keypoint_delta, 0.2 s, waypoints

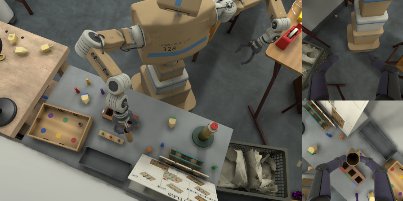R -94 1060 263, 10 96 -26, -92 -1 -39, 28, tips 0 -22 145, 0 23 146. L 605 1274 807, -55 82 -17, -29 0 96, 74, tips 0 46 146, 0 -45 147. Base. Camera 2100, 2 93 36, 100 -2 0

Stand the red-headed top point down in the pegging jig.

R488474548485498488511499504t500522491i500468485 L500500500501500496499500505t500500500 B500500500
